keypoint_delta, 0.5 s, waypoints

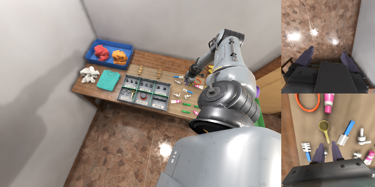R 428 871 527, 0 100 0, 6 0 -100, 26. L -316 752 -343, 0 100 0, -87 0 49, 94. Base. Camera 931, 0 90 43, 100 0 0

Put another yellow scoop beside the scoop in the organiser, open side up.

R500524497498500496502500505 L500500500 B500500500
